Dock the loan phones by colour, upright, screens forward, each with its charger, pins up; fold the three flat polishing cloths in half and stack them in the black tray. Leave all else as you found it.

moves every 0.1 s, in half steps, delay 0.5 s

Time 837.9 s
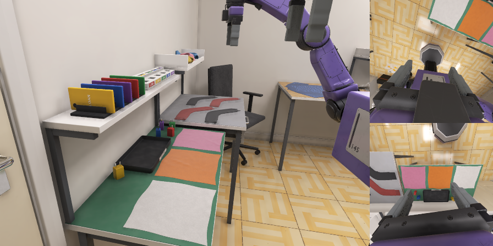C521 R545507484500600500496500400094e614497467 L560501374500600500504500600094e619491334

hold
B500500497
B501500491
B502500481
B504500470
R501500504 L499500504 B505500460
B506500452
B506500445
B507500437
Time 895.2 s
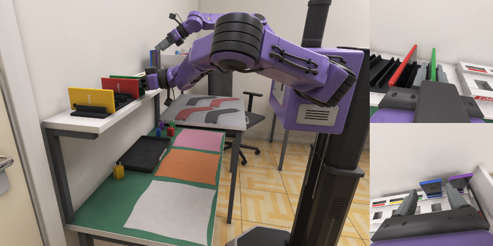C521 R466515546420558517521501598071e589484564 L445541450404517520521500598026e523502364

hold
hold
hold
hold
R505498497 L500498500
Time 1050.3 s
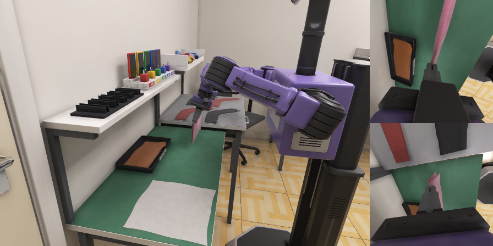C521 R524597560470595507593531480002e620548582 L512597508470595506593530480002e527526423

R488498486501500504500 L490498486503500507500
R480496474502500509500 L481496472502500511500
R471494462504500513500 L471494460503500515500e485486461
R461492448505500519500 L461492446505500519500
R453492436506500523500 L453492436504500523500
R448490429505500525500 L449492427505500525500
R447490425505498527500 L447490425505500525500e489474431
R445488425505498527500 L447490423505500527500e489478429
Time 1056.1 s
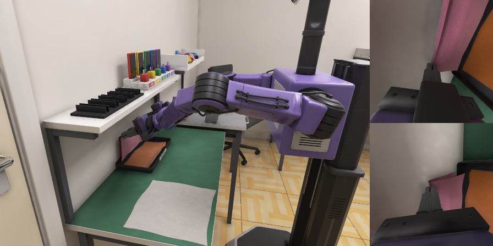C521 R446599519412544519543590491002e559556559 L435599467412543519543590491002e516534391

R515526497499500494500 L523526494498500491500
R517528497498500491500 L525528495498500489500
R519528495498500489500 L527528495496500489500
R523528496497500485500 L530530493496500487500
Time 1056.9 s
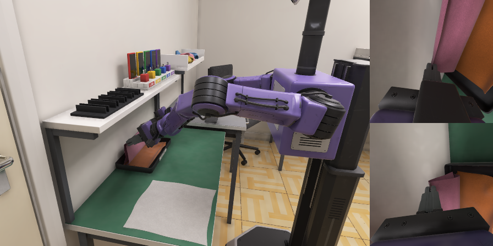C521 R450607518414548519547588490002e560560560 L440607466414548519547588490002e516536391

R528528493495500481500 L530528493495500481500
R530528493496500479500 L528528493496500479500
R527528495496500479500 L528528493494500478500
R527528495494500477500 L528528493494500477500
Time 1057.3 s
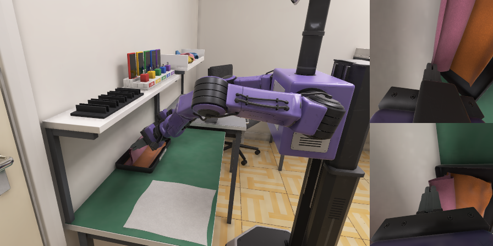C521 R454612517418555518554583488002e561561560 L445612465418555518554584488002e516536390

R525528495494500477500 L527526495494500477500
R525526495495500475500 L525524495495500475500
R525522495495500475500 L523522494495500475500
R523520494495500475500 L523522494495500475500
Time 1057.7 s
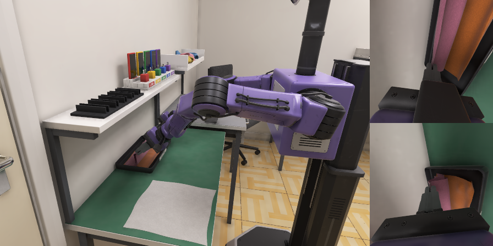C521 R459617516425564516563577487002e561560561 L450617464425564516562577487002e516536389

R521518496494500477500 L523520496494500477500
R519516495496500479500 L521518496496500479500
R517514495495500481500 L517514495495500481500
R513510496497500485500 L513510496497500485500
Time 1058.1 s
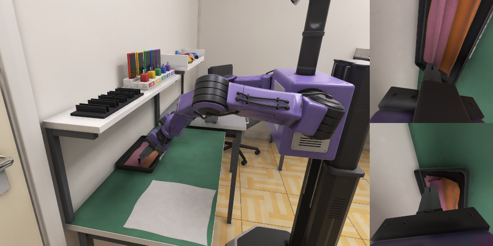C521 R463622516434574514572567484002e561560561 L454622463434574514572568484002e516535390

R509506498498500489500 L511506498498500489500
R506504499 L506502499499500494500
hold
hold
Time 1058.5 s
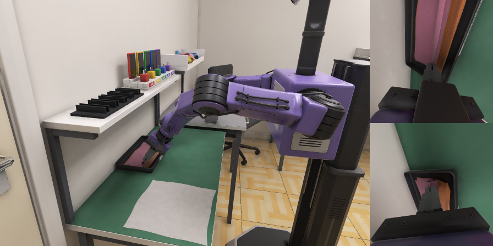C521 R467625515445583512581556483002e560559560 L458625462445582512581557483002e516535390

R500500500
L500500500
hold
hold
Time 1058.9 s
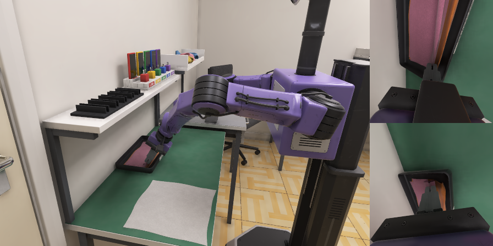C521 R469626514451586510584550482002e560559559 L460627462451586511584550482002e516535390

R502498500498500498500 L502500500498500498500
R506498499499500496500 L502498498499500496500
R511498498498500491500 L504498499498500491500
R515498497498500489500 L506496499498500489500
R517496497498500487500 L508496500496500487500e499508496
R519494497499500486500 L510496500496500487500
R517496497498500487500 L509498498498500487500
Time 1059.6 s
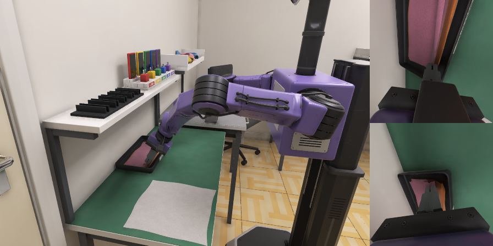C521 R469627514451587510585550482002e560559559 L460627462451587511585550482002e516535390

R515498497498502489500 L507498497498500489500
hold
R504498499499500496500
L502500500
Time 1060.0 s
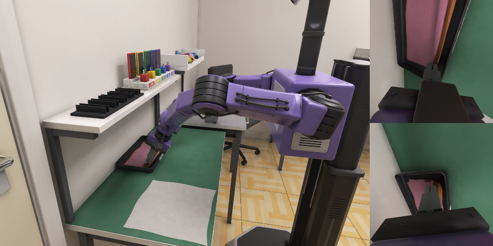C521 R471626514456589509587545481002e559558560 L461626462456589510587545481002e516536390

hold
hold
R500500500
R500500500500500502500
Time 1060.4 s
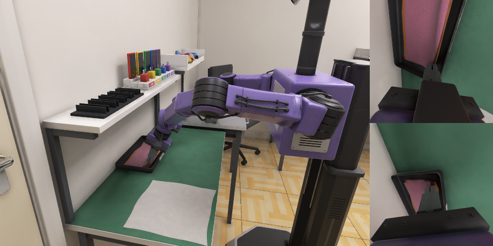C521 R474626513461592509590540480002e559557559 L462626461462592508590539480002e516537390

R498500502501500506500 L498500500501500504500
R494500501502500511500 L498500502501500506500
R489500502503500517500 L496500501502500511500
R487500504504500521500 L496500501504500513500
R485500503506500523500 L496500501503500515500
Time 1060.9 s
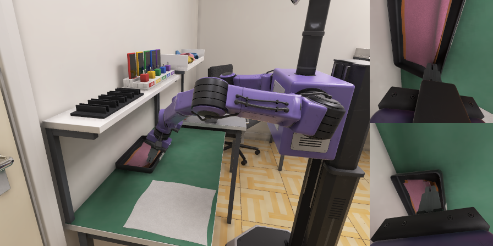C521 R474626513462592508590539481002e559556559 L462626462462592508590539480002e516537390

R485500503505500525500 L496500501503500515500
R483500503505500525500 L494500501503500515500
R485500503505500525500 L494502501503500515500
R485500503505500525500 L494500501503500515500
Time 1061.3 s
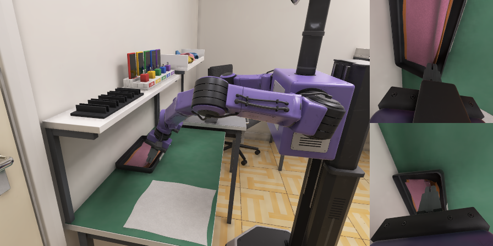C521 R473626513458590509588543481002e560557560 L462626462459591509589542481002e516536390

R485498503505500525500 L494502501503500515500
R485498503505500525500 L494500501503500515500
R485498503506500523500 L496500501504500513500
R489500502505500519500 L496500501502500511500
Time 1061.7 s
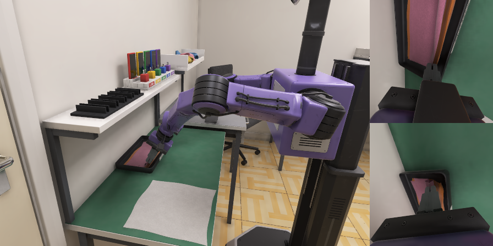C521 R470626514446583511581556482002e561559561 L461626462452587510585550482002e516535390

R491498502503500515500 L496500501502500509500
hold
hold
hold
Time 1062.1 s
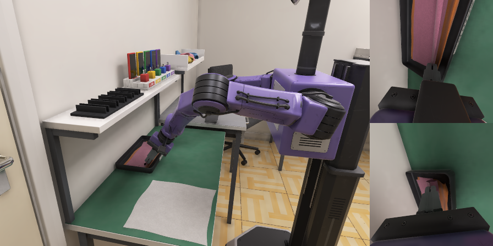C521 R468625515434574514572567484002e563561562 L460626462444582512580557483002e516535390

hold
R498496500502500502500 L498496500499500504500
R494490501501502504500 L494490501501500506500
R489482502503502507500 L485482503502500513500
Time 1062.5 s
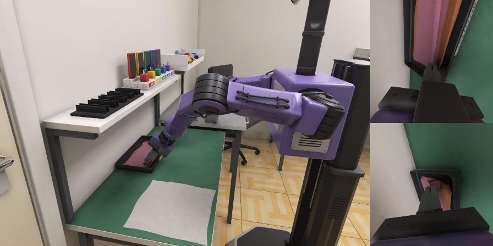C521 R466625515428567515566574486002e563562562 L459626462440579513577561483002e516535390

R485474503502502509500 L477474504503500517500
R481466505502500511500 L471466505504500521500
R479462504502500513500 L466460506504500523500e501496496
R477460506504500513500 L466458506506500523500e499502496
R475460505504500513500 L464458507506498523500
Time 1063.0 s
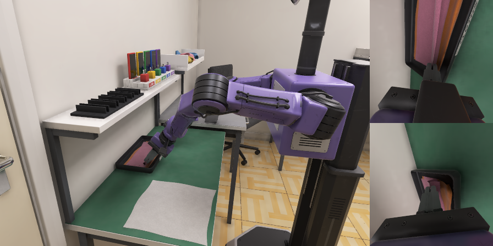C521 R466625515427566516565575486002e563562562 L459626462439578513576563484002e516535390

R473460505504500513500 L464460507504498521500
R472462507502500511500 L464458507505500519500
R470462507502500511500 L464456507503500517500
R470462507502500511500 L464456507503500517500
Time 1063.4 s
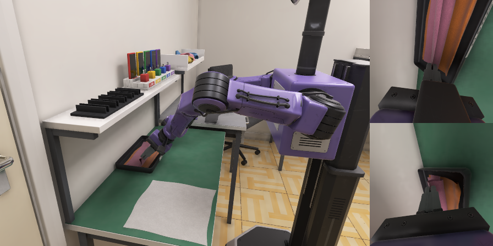C521 R463620516423562517560579487002e563561562 L455621463431571515569571485002e516534390

R468464506502500511500 L464460507503500515500
R468468508502500509500 L466464508503500515500
R470474509501500506500 L468470506
R472482507501500504500 L470476507502500509500
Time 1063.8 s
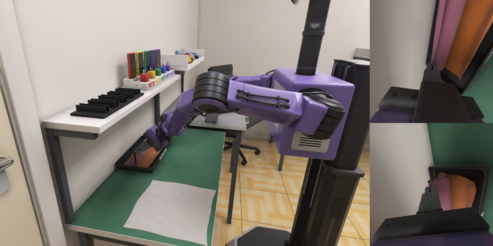C521 R458613517419556518555583488002e562560562 L449614464423561516560579487002e516533391

R475488505 L473482505501500506500
R477494506 L475488505
R481496505 L479492504
R485498503 L485496503502500502500
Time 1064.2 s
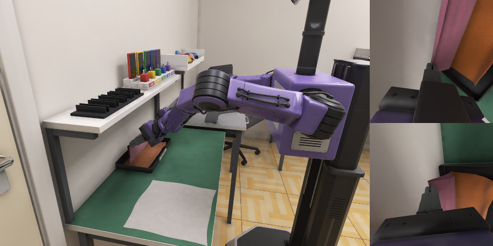C521 R453608518416551518550586489002e561559561 L443607466418554517553584489002e516532391

hold
hold
hold
hold
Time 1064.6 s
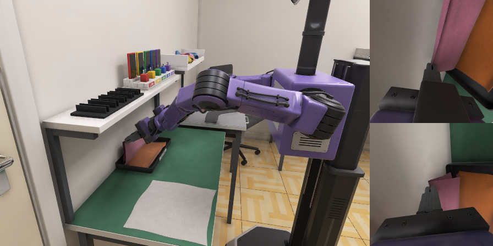C521 R449605519415550519549587489002e559559559 L438604467416551518549586489002e516533393

hold
hold
hold
hold
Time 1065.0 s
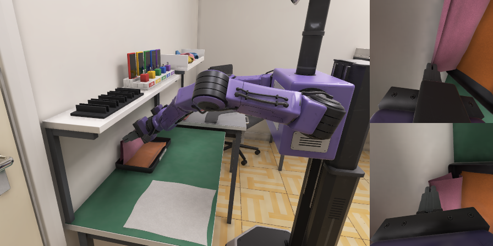C521 R447605519415550519549587489002e559559558 L436603467415550518549587490002e516533394

hold
R500500500
hold
hold
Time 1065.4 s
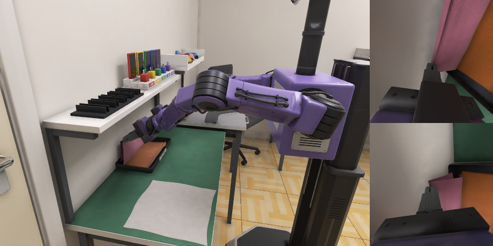C521 R447605519415550519549587489002e559559558 L436603467415550518549587490002e516533394

hold
hold
hold
R502504500 L504502499
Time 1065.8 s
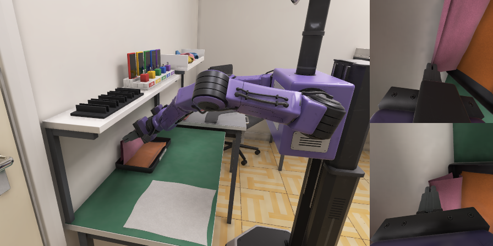C521 R447605519415550519549587489002e559559558 L436603467415550518549587490002e516533394

R502508498 L507506497e499504494
R506516499 L513512496e498510491
R507522497 L517518495
R511526498500500498500 L523522496500500498500
R513526498498500498500 L525524495499502496500
R517526497499500496500 L527526495497500493500
R521528496497500493500 L530528493498500491500
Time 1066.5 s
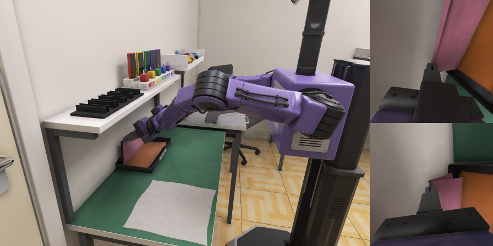C521 R447605519415550519549587489002e559559558 L436604467415550518549587490002e516533393

R523528494498500489500 L532530494498500489500
R525526495498500489500 L532532492496500487500
R525526495498500487500 L532532492497500485500
R527526495496500487500 L532530492497500483500
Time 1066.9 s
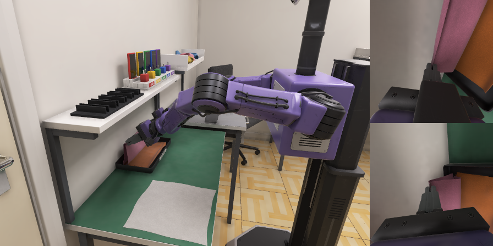C521 R448609519416550519549586489002e559560558 L440607466416550518549586490002e516535392

R527526495497500485500 L530530491495500481500
R527526495497500483500 L530530491496500479500
R527526495497500481500 L530530493494500477500
R527526495495500481500 L530528493494500477500
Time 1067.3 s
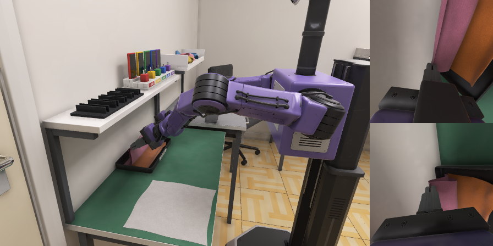C521 R452614518418554518553584488002e560561559 L445612465419555518554583488002e516535391

R530524493495500481500 L528528493494500477500e498504498
R530522493495500481500 L528526493494500477500e499504496
R530520493496500479500 L526526493494500477500
R530520493496500479500 L526524493494500477500
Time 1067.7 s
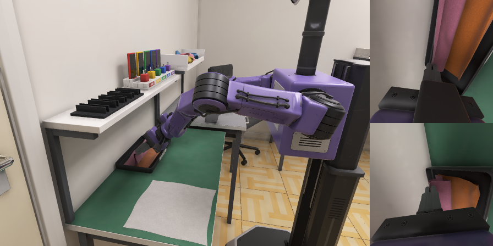C521 R456618517423561517560579487002e561561560 L450617464425564516562577486002e516534391

R527518495496500479500 L525522495496500477500
R525516495495500481500 L523518496496500479500
R519510495497500485500 L519512497497500483500
R515508497498500489500 L513508496498500489500
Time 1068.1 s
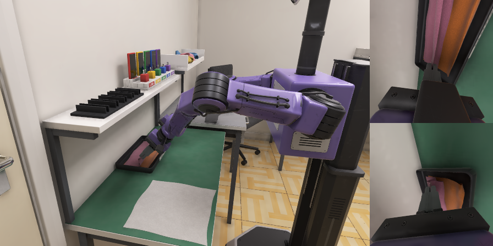C521 R461622516430570515568572485002e561561560 L455622463434574514572568484002e516534391

R509504498499500494500
L504502499
L502500500498500498500
hold
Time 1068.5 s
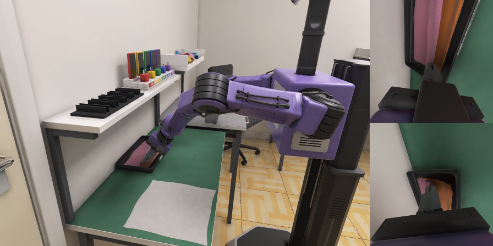C521 R466626515438578513576563484002e561560560 L459626462444582512580557482002e516534391

L500500500
hold
hold
R502498500499500496500 L500500500500500498500
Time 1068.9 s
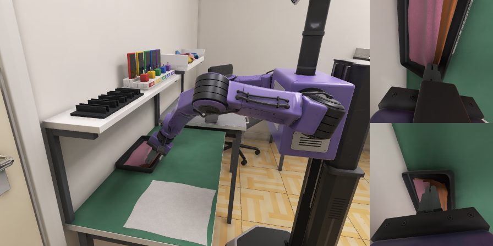C521 R468627514442581512579559483002e561559560 L460627462448585512583553482002e516534390

R504496499500500492500 L502498498499500496500
R508494500499500486500 L504498499500498492500
R511494498497500481500 L506496499498500489500
R513494498496502479500 L506496499498500487500
R513492498496502479500 L506498499496500487500
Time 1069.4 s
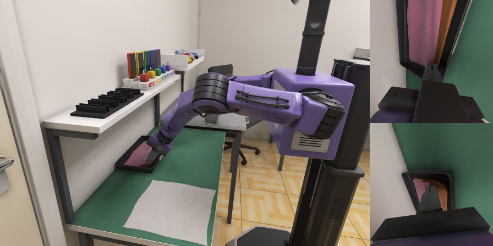C521 R468627514442581512579559483002e561559560 L461627462449585511583553482002e516534391

R511492498495500481500 L505498497498498489500
R509494498497500485500 L504498499498500491500
L502498498499500494500
R502498498499500496500
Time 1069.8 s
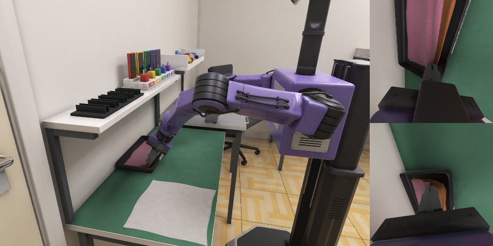C521 R469626514449585511583552482002e560558560 L461626462452587510585549481002e516534391

hold
hold
hold
hold
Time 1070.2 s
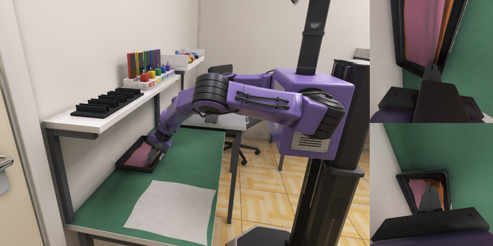C521 R471625514458590509588543481002e559556559 L462626462458590509588543481002e516534391

hold
R502500500500500500510 L502500500500500500510
R502500502500500500506 L502498500500500500506
hold
R500498500 L500498500
R500496498500500500508 L500498500500500500508
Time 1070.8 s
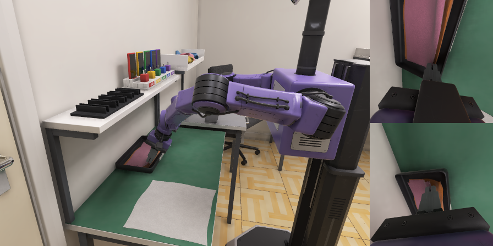C521 R471625514459591509589542481002e558556559 L462626462459591509589542481002e516535391

R502490498 L502492498
R506484499 L506484499
R511476498 L509476498
R513468496 L513468496
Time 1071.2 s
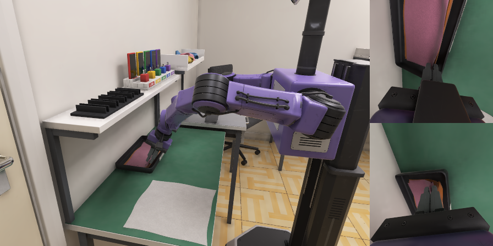C521 R471625514459591509589542481006e559556559 L462626462459591509589542481006e516534391

R517460495 L517460495e505476483
R519456495500500500504 L519456495500500500504
R517460497 L519458497
R515470497 L515468497
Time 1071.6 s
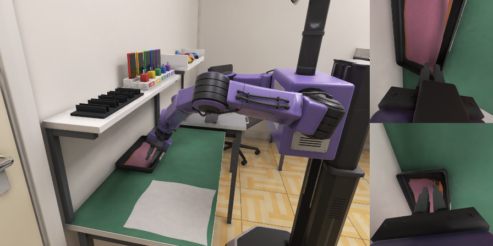C521 R471623514459591509589542481014e559555559 L463624461459591509589542481014e516534390

hold
hold
R500498500
hold
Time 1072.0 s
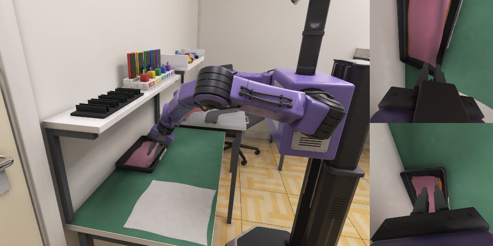C521 R474617513459591509589542481018e560552561 L465618461459591509589542481018e517530388

hold
hold
hold
R502500488500500498500 L502500488
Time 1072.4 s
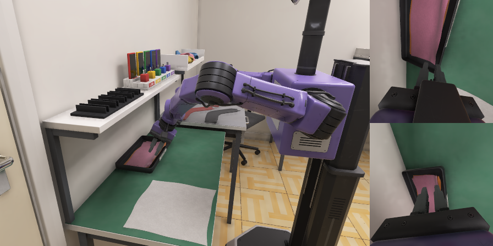C521 R476614513459591509589542481018e561550562 L467615460459591509589542481018e518527386

R505500472499500496504 L505500474498500498504
R512502447499500494500 L510500447497500493500
R516502426498500491505 L514502425498500489504e508496434
R522502406498500489500 L516502403498500487500e514498417
R522502394498500487504 L518502393496500487504e519500408
R525502387497500485500 L517502387497500485500e526498407
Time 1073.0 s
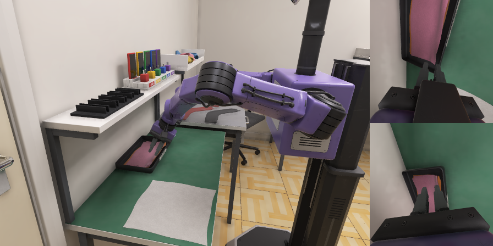C521 R476614513459591509589542481018e561550562 L467615460459591509589542481018e518527386

R525504387497500485503 L519502386497500485504e530502408
R525504387497500485500 L519502386497498485500e533506409
R525504387496500487504 L521502386497500485504
R525504387496500487500 L519504386495500485500
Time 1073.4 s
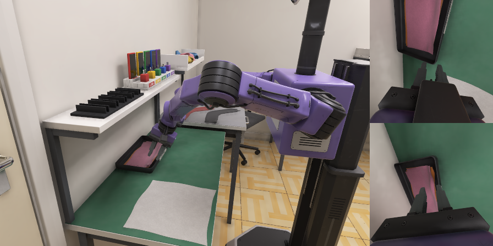C521 R478614502463593508590538480027e556550557 L469615450463592508590538481026e519526377

R525504387496500487504 L519504386495500485504
R525504387497500485500 L519502386495500485500e550518420
R525502387497500485504 L519502386497500485504
R525502387496500487500 L520502384497500485500
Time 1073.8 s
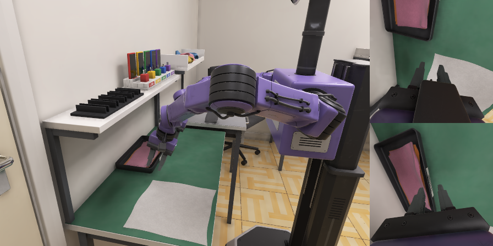C521 R482615484471595507593530480034e548550546 L472615431470595507593531480034e524526361

R527502387496498487504 L519502386495500485504
R527504391496498487500 L521504390495500485500
R525508397496500487500 L521508398495500485500
R527514409496500487500 L523518411497500485500
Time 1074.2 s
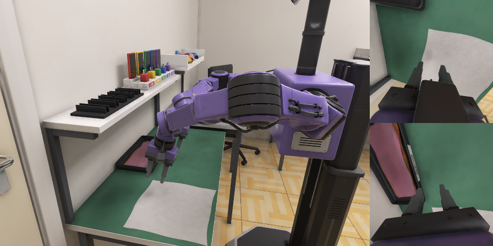C521 R486615465479598505595522479042e542551532 L475616412478597505595523480042e531527347

R527522422496500487500 L524526427497500485500
R530530438496500487500 L527534442496500487500
R529536453496500489500 L527536456496500487500e515522485
R525540466498500491500 L524540468496500489500
